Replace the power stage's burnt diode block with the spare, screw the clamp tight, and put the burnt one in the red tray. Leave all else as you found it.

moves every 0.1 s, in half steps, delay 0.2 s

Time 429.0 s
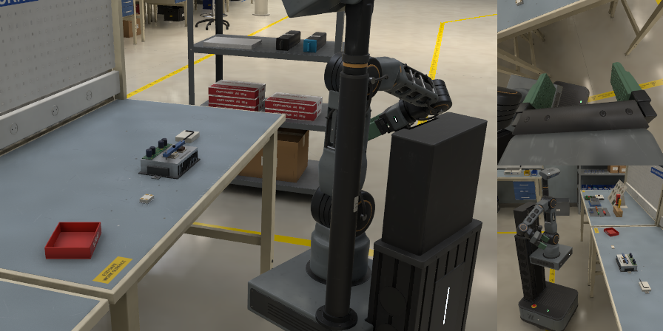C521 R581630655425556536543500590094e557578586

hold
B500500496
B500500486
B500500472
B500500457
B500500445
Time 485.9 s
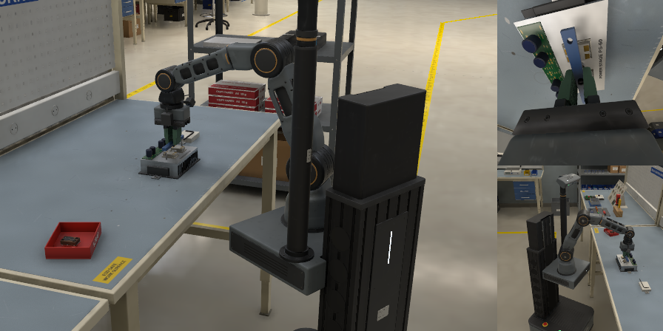C521 R444657704500600500595500469014e517584668

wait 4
R500500500500500500509
hold
R503502500
R503504500500502500500
R503506500
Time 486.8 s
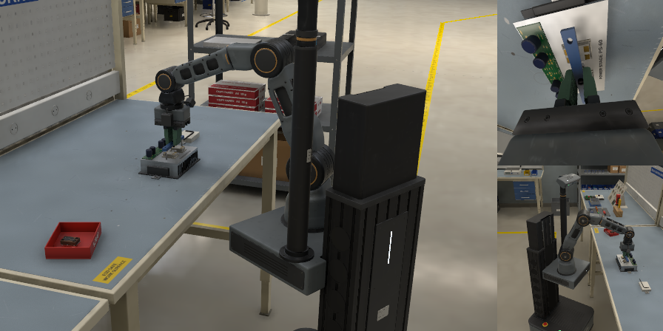C521 R444657704500600500595500469014e517584668

R502508501
R500516500
R500522500
R500516500
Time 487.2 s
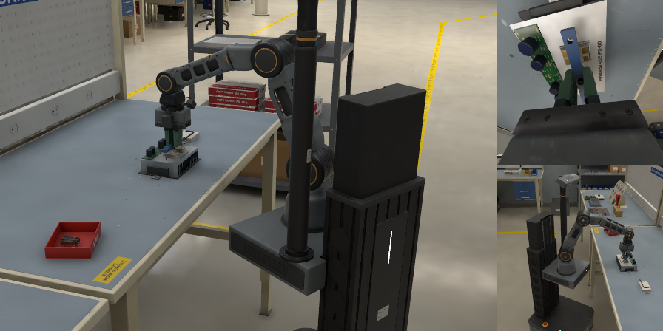C521 R445658704500600500595500468014e517584668

hold
hold
hold
hold
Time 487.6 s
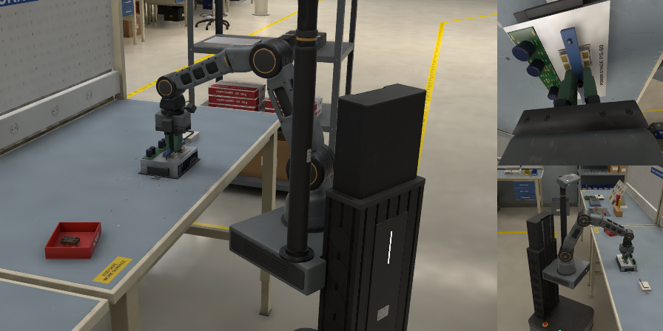C521 R445662704500600500595500468014e516585669

R500500500500500500510
R500500500500500500505
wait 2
R500496500
R500488500
R506486499
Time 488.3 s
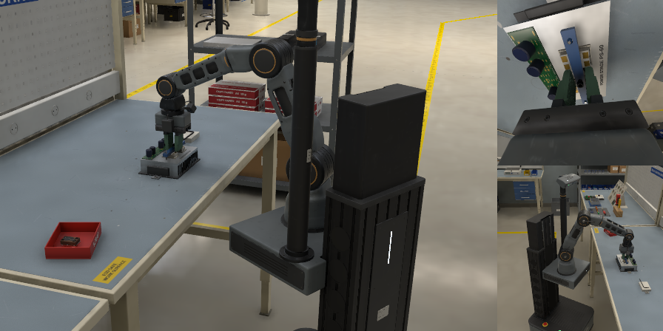C521 R445662704500600500595500468019e516585669

R517492497500498500500
R524498505
R520500520
R507500527
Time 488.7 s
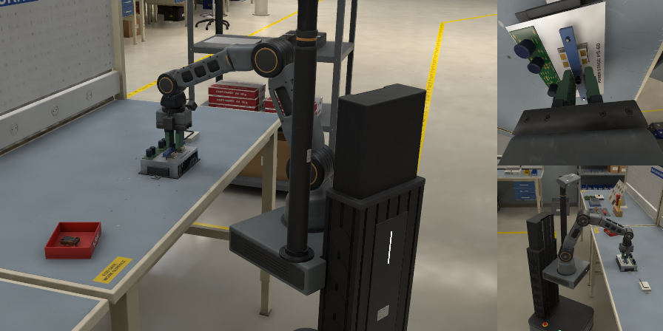C521 R446660704500600500595500469020e517584668

R485500524
R471500506
R473502483
R479500468
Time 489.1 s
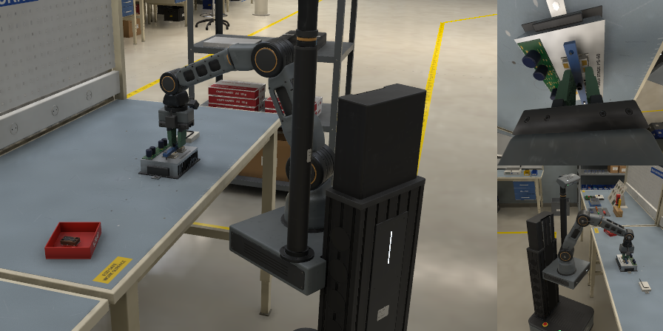C521 R446660708500600500595500469019e516585670

R478500462
R491500464
R515498472
R530498492
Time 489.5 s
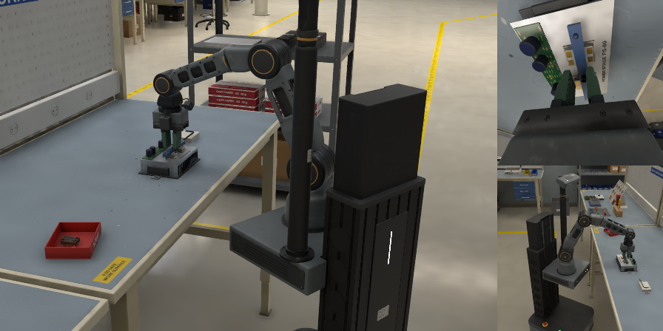C521 R443660704501600500595499469021e514585669

R529498518
R522500535
R524500539
R512502535
